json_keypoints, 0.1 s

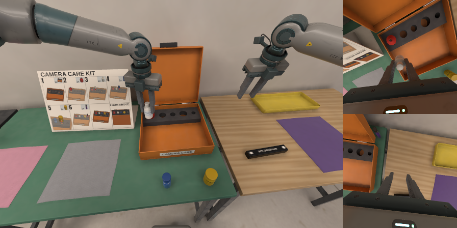R 628 -328 209, 20 2 -98, 10 -99 0, 47. L 586 102 160, -1 0 -100, -22 -98 0, 35. Base. Head 0 44. Camera 138 -1 561, 72 0 -69, 0 -100 0
{"right": {"points": [604.0, -329.9, 326.6, 624.3, -294.8, 208.8, 631.0, -361.1, 209.1]}, "left": {"points": [587.5, 101.7, 280.3, 580.0, 75.4, 160.4, 592.1, 128.6, 160.3]}, "base": [0.0, 0.0, 0.000], "head": [-0.001, 0.760]}

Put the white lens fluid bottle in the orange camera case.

{"right": {"points": [604.1, -330.2, 326.5, 624.3, -294.9, 208.8, 631.0, -361.2, 208.9]}, "left": {"points": [638.7, 70.7, 280.4, 637.3, 46.7, 160.4, 638.9, 95.3, 160.5]}, "base": [0.1, 0.0, 0.000], "head": [-0.003, 0.758]}
